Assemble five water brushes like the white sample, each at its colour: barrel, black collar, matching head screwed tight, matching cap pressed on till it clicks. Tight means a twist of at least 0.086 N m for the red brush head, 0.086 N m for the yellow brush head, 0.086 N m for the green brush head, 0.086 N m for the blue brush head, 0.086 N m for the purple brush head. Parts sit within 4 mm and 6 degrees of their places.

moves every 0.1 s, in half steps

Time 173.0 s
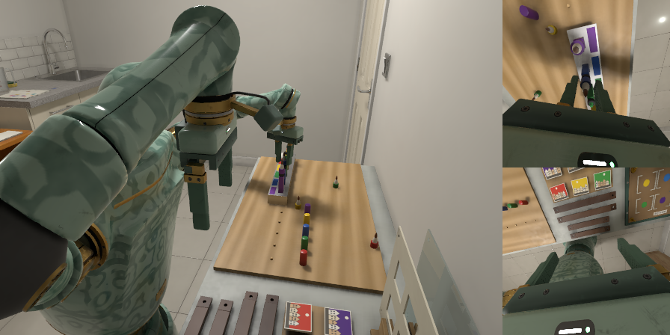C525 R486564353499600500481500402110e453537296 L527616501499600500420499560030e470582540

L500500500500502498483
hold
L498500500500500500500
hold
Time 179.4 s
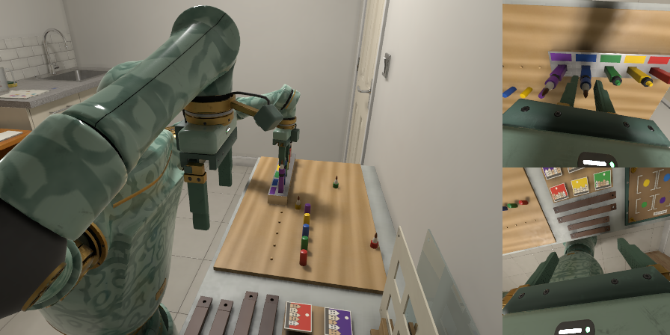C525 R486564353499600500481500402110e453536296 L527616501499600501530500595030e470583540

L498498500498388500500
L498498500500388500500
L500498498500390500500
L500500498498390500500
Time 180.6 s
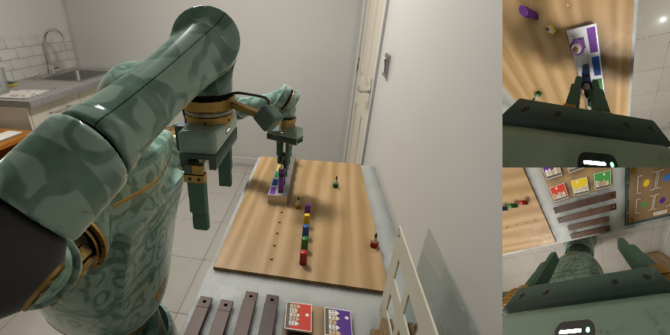C525 R486564353500600500481500402110e453536296 L527616501499600500420500560018e470583540

hold
L500498500500508500500
L500498500500546500494
L498498500500588498500
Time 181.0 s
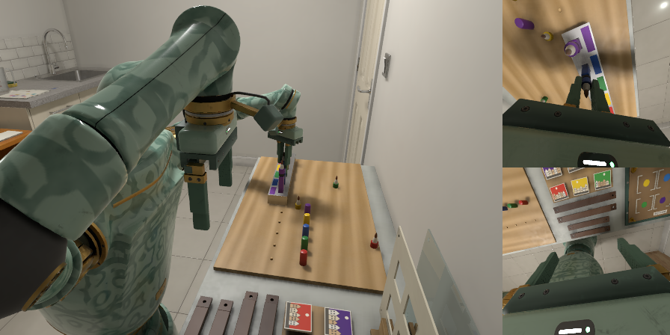C525 R486564353499600500481500402110e453536296 L527616501499600500430500571018e470583540

L498498500500606498500
L498498500500610500500
L500500500502612500500
L500500500502610500500
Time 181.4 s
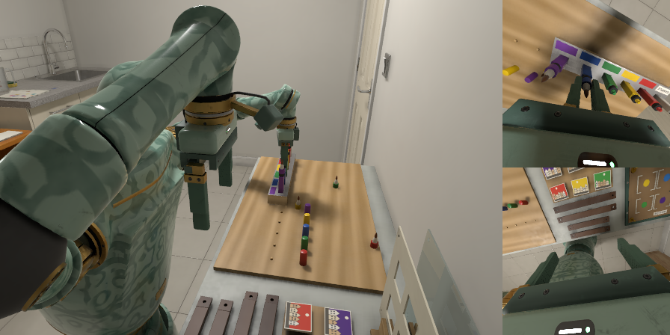C525 R486564353499600500481500402110e453536296 L527616501499600500514500599018e470584540

L498500500500610500500e500496500
L498500500500610500500
L498498500500612498500
L500498500502612500500
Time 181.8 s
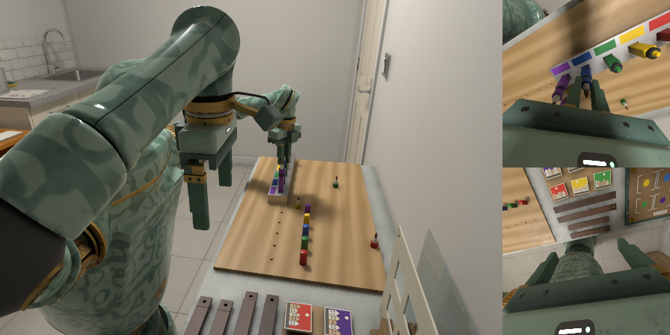C525 R486564353499600500481500402110e453536296 L527616501500600500577500564018e470583540

L500500500502610500500
L498500500500610500500
L498498500500610498500
L498498500502610498500
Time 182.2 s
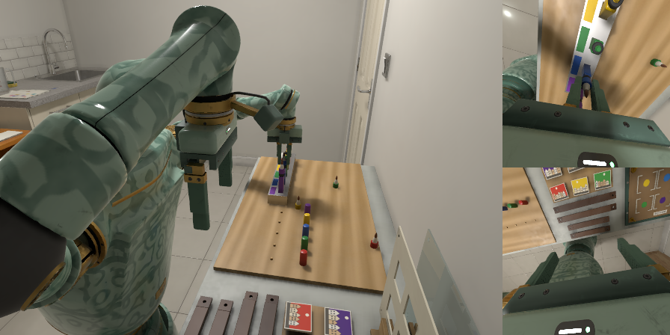C525 R486564353499600500481500402110e453536296 L527616501500600500597500477018e470583540

L500500500502610500500
L500500500502612500500
L500500502500612500500
L498498502500610498500
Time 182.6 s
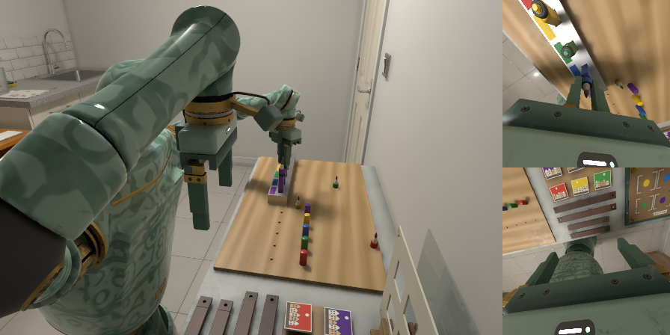C525 R486564353499600500481500402110e453536296 L527617501500600500548500412018e470584540

L498498500500610498500
L498500500502612500500
L500500500502612500500
L500500500500610500500
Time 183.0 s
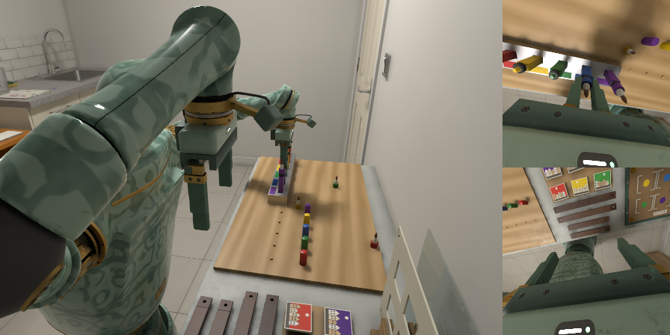C525 R486564353499600500481500402110e453536296 L527617501500600500467500406018e470584540

L498498500500610498500
L498498500502610498500
Re500502500 L500498500502610500500e498494500
L500500500500602500500
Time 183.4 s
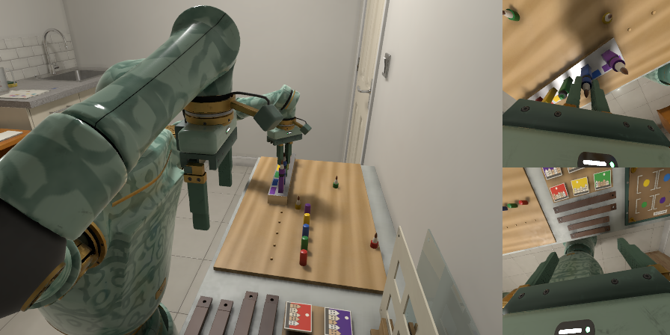C525 R486564353500600500481500402110e453536296 L527617501500600500413500450018e470583540

L500498502500568500500
L498500502500526500500
hold
hold
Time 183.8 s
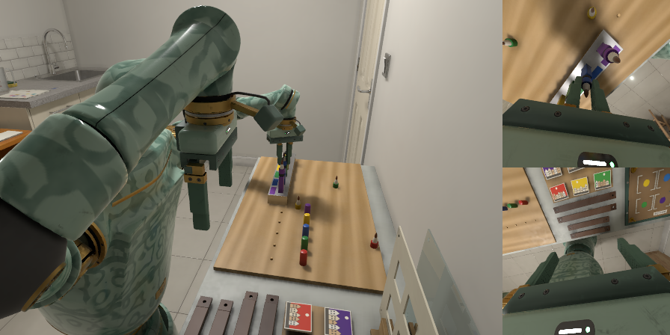C525 R486564353499600500481500402110e454536296 L527617501500600499402499478018e470583540

L500498500502500500512
hold
hold
L498500500
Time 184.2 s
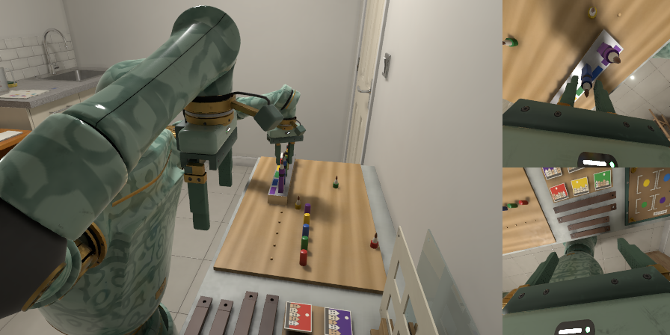C525 R486564353499600500481500402110e454536296 L527617501500600500402500478030e470583540

L498500500500492500500
L498500500500454500500
L498498500498412500500
L500498500498392500500
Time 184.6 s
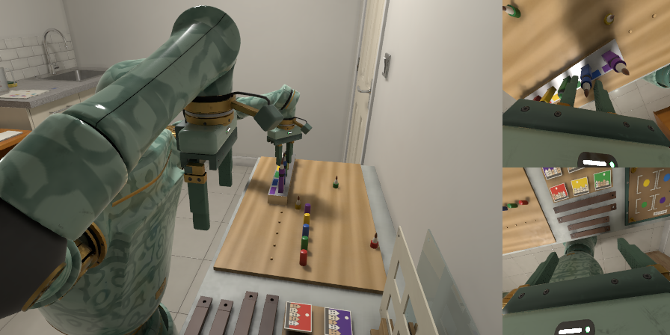C525 R486564353499600500481500402110e454536296 L527617501500600499421499439030e470583540

L500500500500390500500
L500500500500390500500
L498498500500390500500
L498498500500390500500
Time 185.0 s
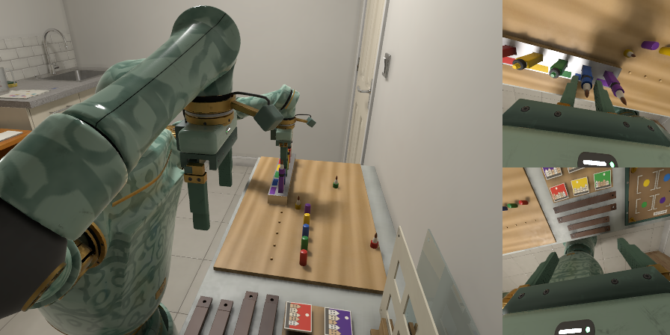C525 R486564353499600500481500402110e454536296 L527617501500600500492500400030e469583540

L498500500500390500500
L500500500500390500500
L500498500500390500500
L498498500498388500500
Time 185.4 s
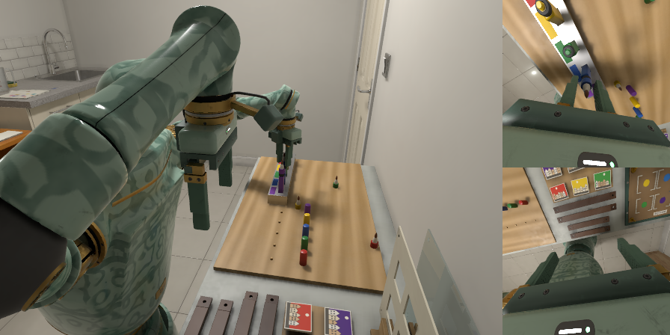C525 R486564353499600500481500402110e454536296 L527617501501600500568500427030e470583540

L498500500498388500500
L498500500500390500500
L500498500500390502500
L500498500500388502500
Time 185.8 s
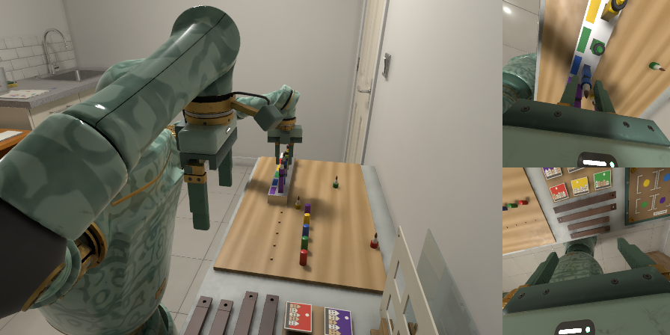C525 R486564353499600500481500402110e454536296 L527617501500600501600500502030e470583540

L498500500500388500500
L498500500498390500500
L498498500498390500500
L500498500500390500500
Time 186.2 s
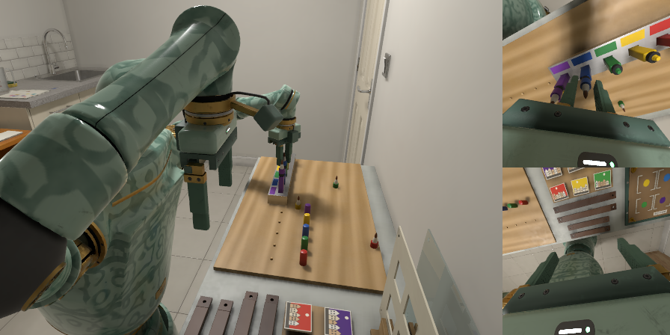C525 R486564353499600500481500402110e453536296 L527617501500600500566500575030e470583540

L500500498500390500500
L498500498498388500500
L498498500498390500500
L498498500500390500500
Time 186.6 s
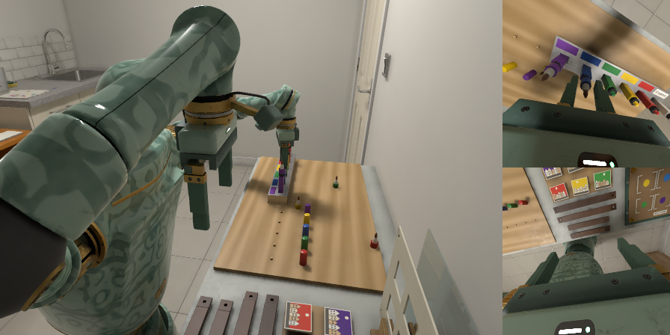C525 R486564353499600500481500402110e454536296 L527617501500600500499500600030e470583540

L500498500500388500500
L500498500498390500500
L498500500498398500500
L498500500500436500500
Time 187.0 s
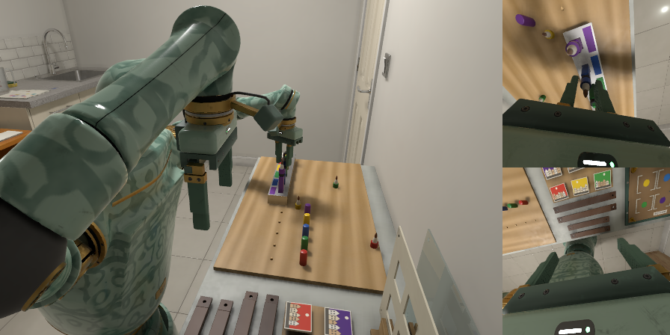C525 R486564353499600500481500402110e454536296 L527617501500600500422500563030e470583540

L500498500500478500500
L500498500
L498498500500500500500
hold
L500500500500500500483
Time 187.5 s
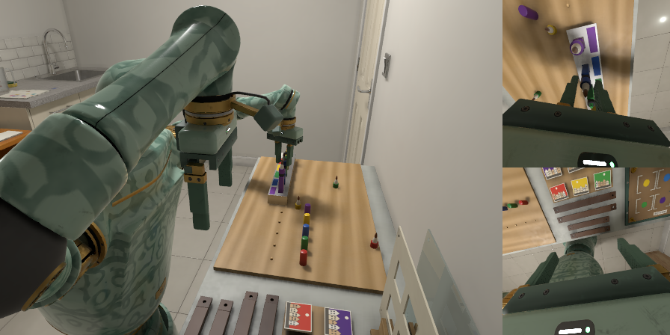C525 R486564353499600500481500402110e454536296 L527617501500600500420500560030e470583540

L500500500
hold
hold
L498500500500508500495
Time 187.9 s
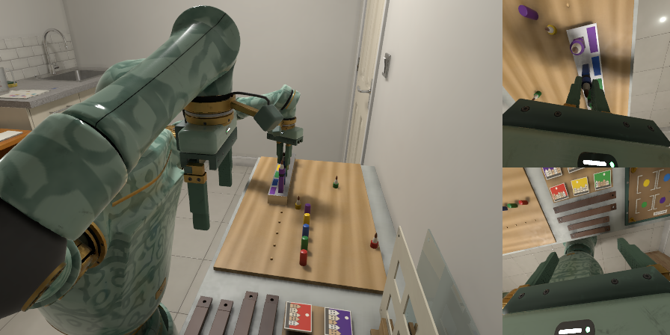C525 R486564353499600500481500402110e454536296 L527617501499600500420500560018e470583540

L498500500500546500500
L500500500500588500500
L500500500500608500500
L498500500500610500500
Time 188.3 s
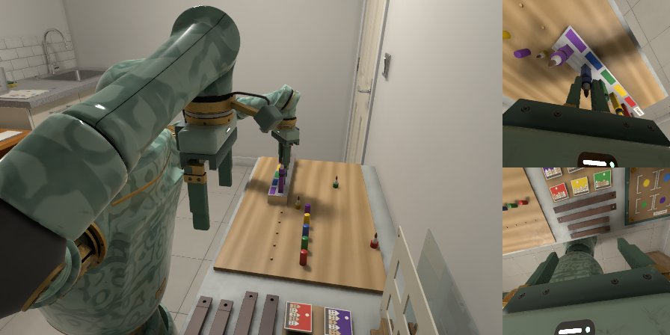C525 R486564353499600500481500402110e454536296 L527617501499600500463500593018e470583540

L498500500500610500500
L498500500502610500500
L500500500502610500500
L500500500500610500500
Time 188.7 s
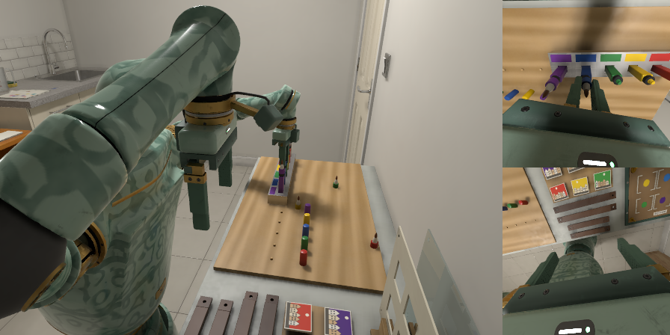C525 R486564353499600500481500402110e454536296 L527617501499600500553500585018e470584540

L498500500500612500500e496496502
L498500500500610498500
L498500500500610498500
L500500500502612500500
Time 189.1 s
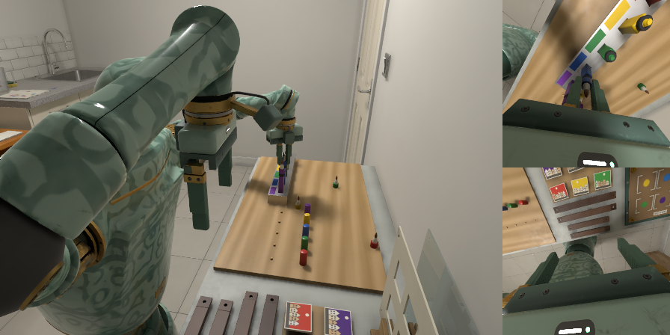C525 R486564353500600500481500402110e453536296 L527617501500600500598500518018e470583540

L500500500502610500500
L500500502502610500500
L498500502500612498500
L500500500500612500500
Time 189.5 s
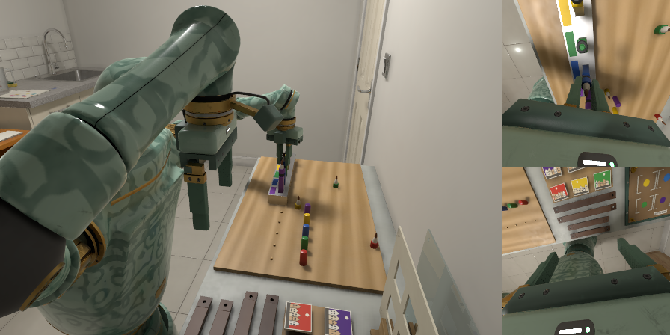C525 R486564353499600500481500402110e453536296 L527617501500600500585500448018e470583540

L500500500502612500500
L500500500502610500500
L498500500500610498500
L498500500500612498500
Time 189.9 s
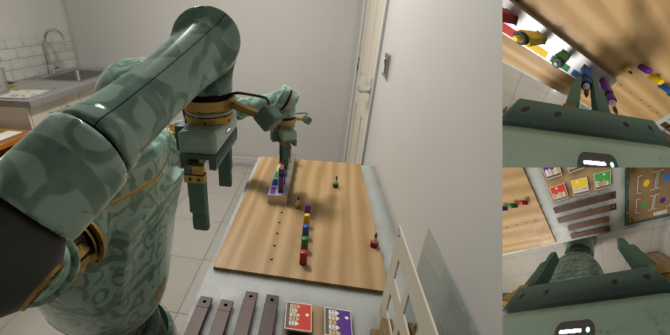C525 R486564353499600500481500402110e453536296 L527617501501600499508499400018e470584540

L498500500502612500500
L500500500502610500500
L500500500500610500500
L498500502500610500500
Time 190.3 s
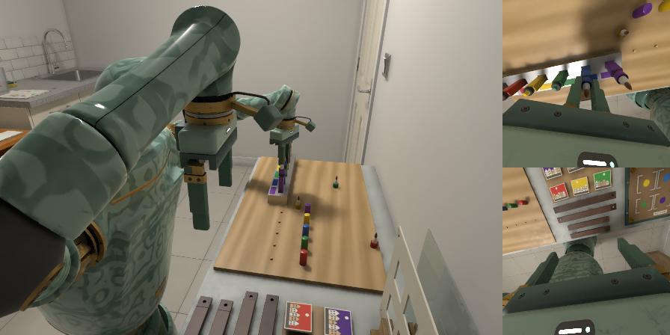C525 R486564353499600500481500402110e453536296 L527617501500600499432499427018e470584540

Re500502500 L498500500500610500500e498494500
L500500500502602500500
L500500500500564500500
L500500500500522500500
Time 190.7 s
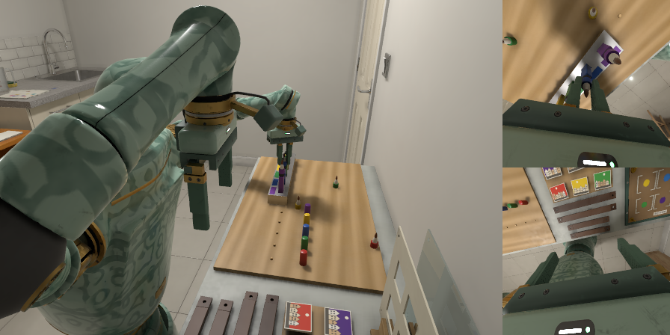C525 R486564353499600500481500402110e454536296 L527617501499600499403499477018e470583540

L498500500500504498500
hold
hold
L500500500500500500512
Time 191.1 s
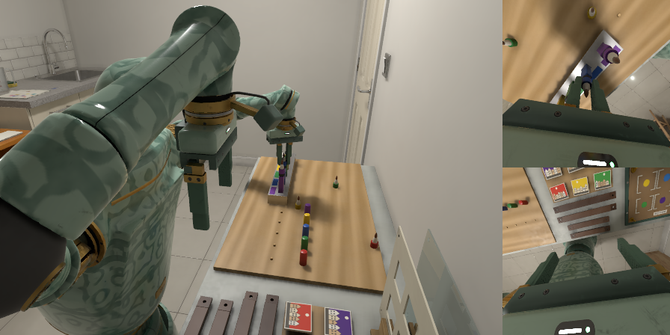C525 R486564353500600500481500402110e454536296 L527617501500600499402500478018e469583540

hold
hold
hold
L498498500500492500500
L498498500500454500500
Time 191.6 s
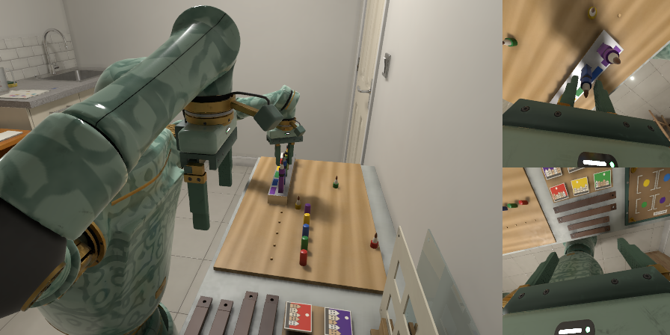C525 R486564353499600500481500402110e454536296 L527617501500600499403500476030e470583540

L500498500500412500500
L500498500500392500500
L500500500498390500500
L498500500498390500500
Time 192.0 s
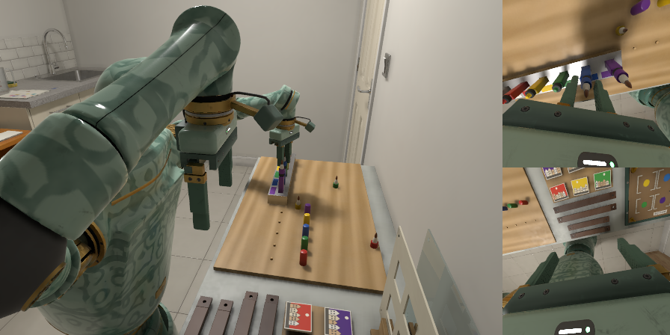C525 R486564353499600500481500402110e454536296 L527617501500600499444500417030e469583540

L498498500500390500500
L500498500500388500500
L500500500500390500500
L498500500500390500500
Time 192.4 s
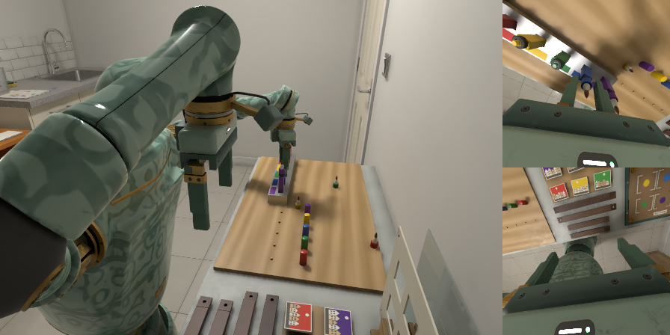C525 R486564353499600500481500402110e454536296 L527617501501600500524500403030e469583540

L498498500498390500500
L498498500498390500500
L500500500500390500500
L500500500500390502500
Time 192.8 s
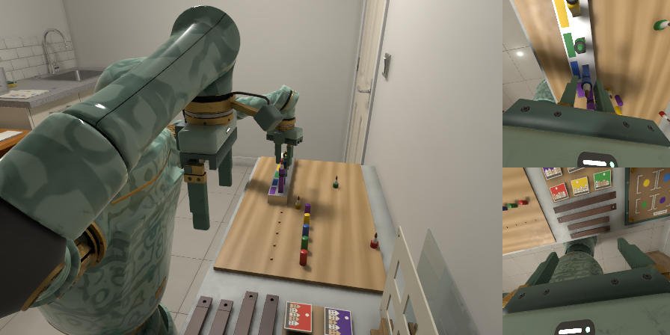C525 R486564353499600500481500402110e454536296 L527617501501600500588500452030e470583540

L498498500500390500500
L498498500500390500500
L498500500498390500500
L500500500498390500500
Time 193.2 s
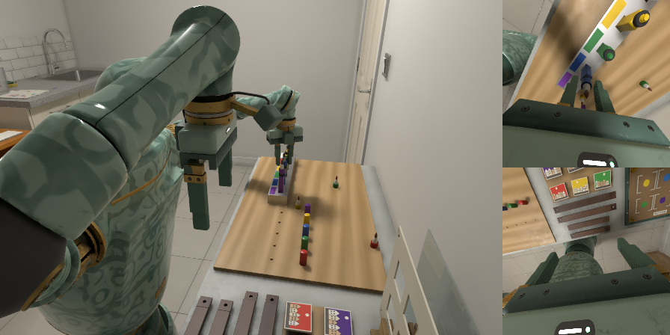C525 R486564353499600500481500402110e454536296 L527617501500600500595500532030e470583540

L500498500500388500500
L498498500500390500500
L498500500498390500500
L500500500498390500500
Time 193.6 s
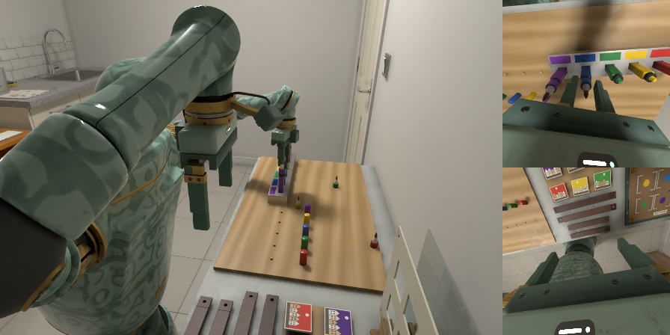C525 R486564353499600500481500402110e454536296 L527617501500600500539500592030e470583540

L500498500500390500500
L498498500500388500500
L498498500498390500500
L498500500498390500500
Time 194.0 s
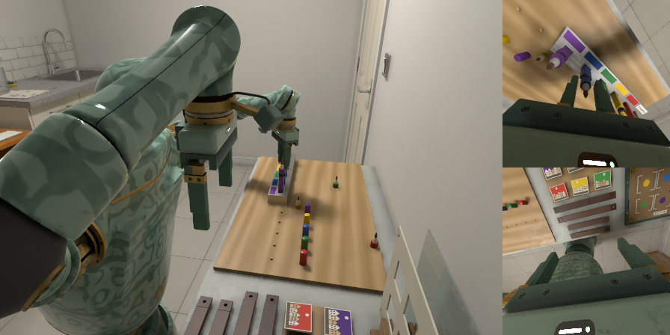C525 R486564353499600500481500402110e454536296 L527617501500600500458500591030e470583540

L500500500498396500500
L500498500500436500500
L498498500500478500500
hold
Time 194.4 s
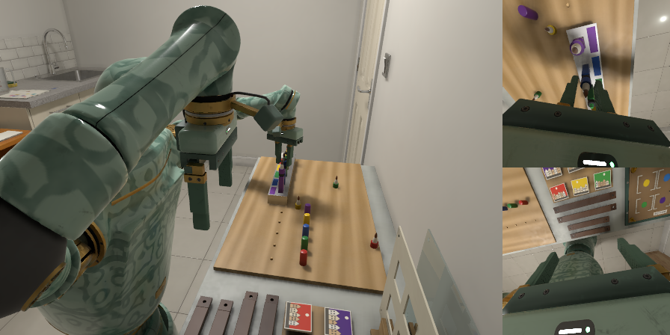C525 R486564353499600500481500402110e454536296 L527617501500600500420500560030e470583540

hold
hold
L500498500500500500481
hold
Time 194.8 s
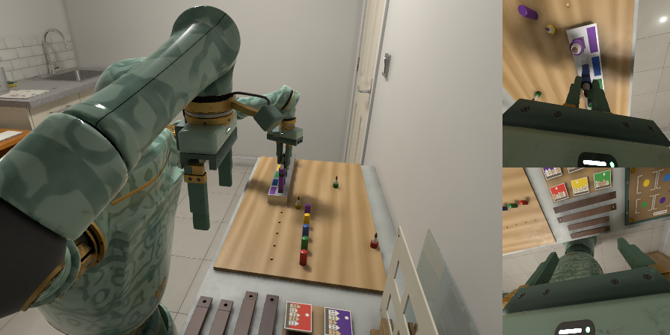C525 R486564353499600500481500402110e454536296 L527617501500600500420500560018e470583540

hold
hold
L500500500500524500500
L500500500500566500500
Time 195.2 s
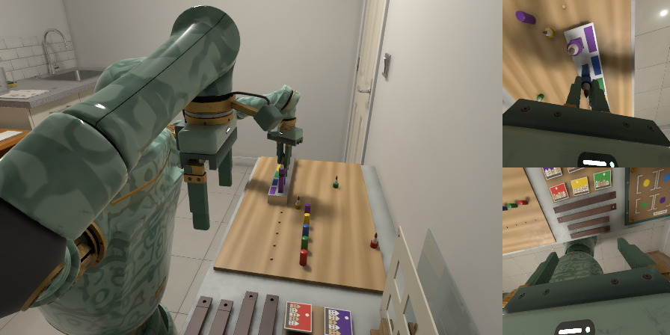C525 R486564353499600500481500402110e454536296 L527617501499600500424500565018e470583540

L498500500500596500500
L498500500500604500500
L498500500500606500500
L500500500502606500500
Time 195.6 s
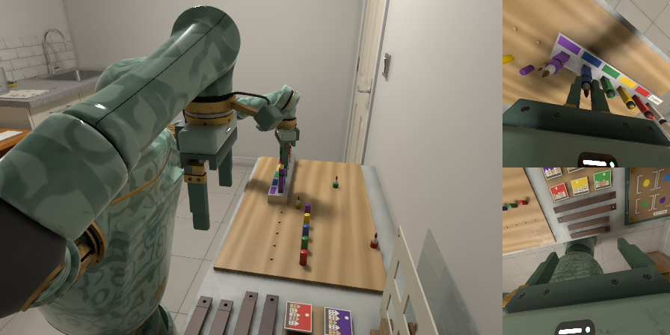C525 R486564353499600500481500402110e454536296 L527617501499600500499500600018e470583540

L500500500502606500500
L498500500500608500500
L498500500500608500500
L498500502502606498500
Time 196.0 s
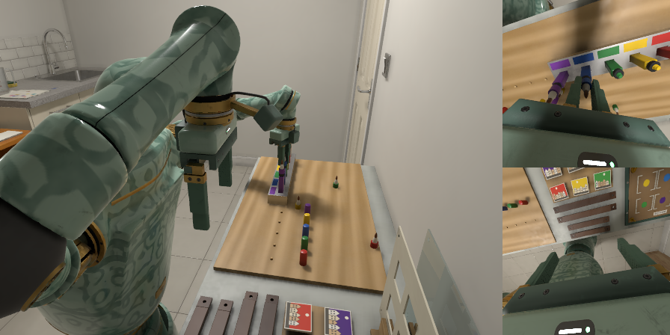C525 R486564353499600500481500402110e454536296 L527617501499600500571500571019e470584540

L500500500502582498500
L500500500500542500500
hold
hold
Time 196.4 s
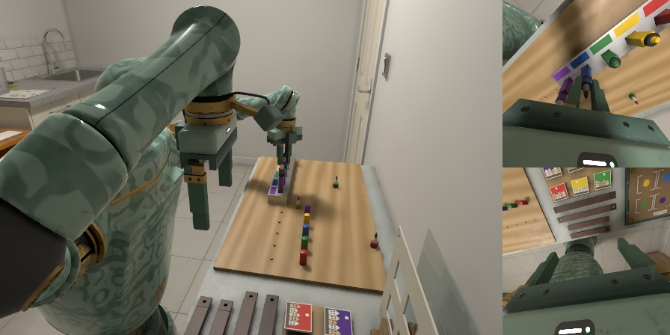C525 R486564353499600500481500402110e454536296 L527617501500600500587500549018e470584540

L500498500500500500520
hold
hold
L498500500
L498496500
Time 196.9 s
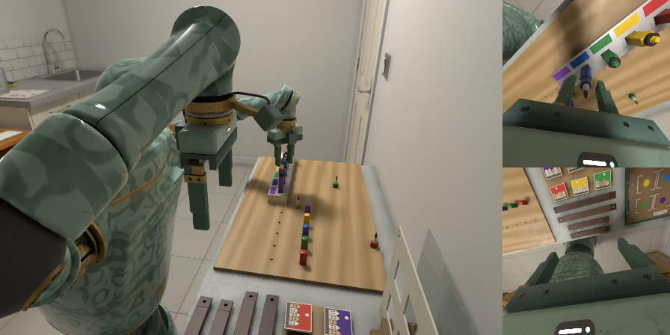C525 R486564353499600500481500402110e454536296 L527617501500600500587500549038e470584540

L498476500
L500458498
L500460496500502500500
L500470496
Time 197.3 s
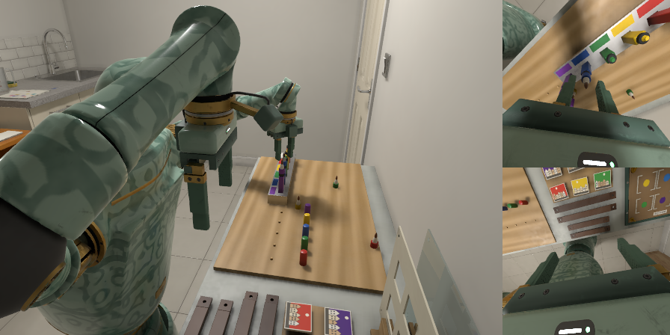C525 R486564353500600500481500402110e454536296 L527611501500600500587500549038e473584539

L500476496500502500500
Re500500500 L500478496e504482498
L500478494500502500500e502474500
Re500500498 L500476494e500472498
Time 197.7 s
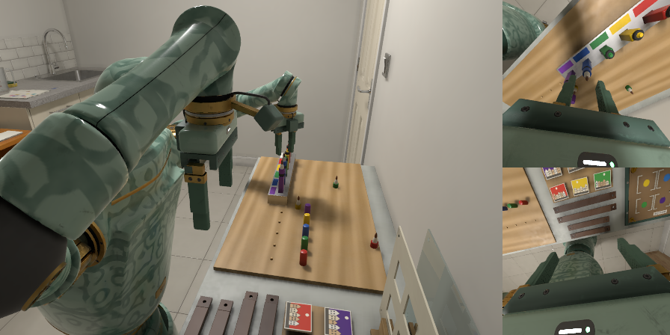C525 R486564353499600500481500402110e454536296 L528606500500600500588500547038e474581538

Re500502500 L500476494500504500500e498468498
Re498502500 L503472482500508500500e504460494
L504464468500510500500e509450487
L502466470500508500500e507450488
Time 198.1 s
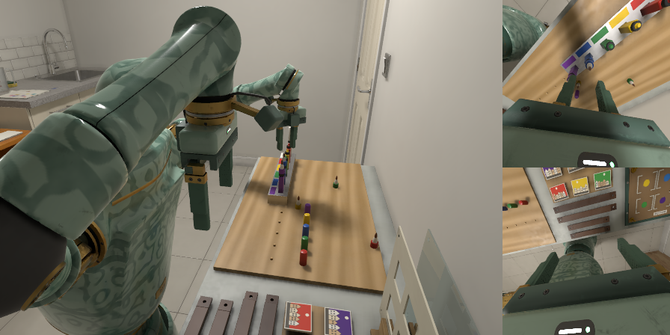C525 R486564353499600500481500402110e453536296 L528600496499600501591500543038e475572537

L501474480e500460492
L500486492
L500494498
hold
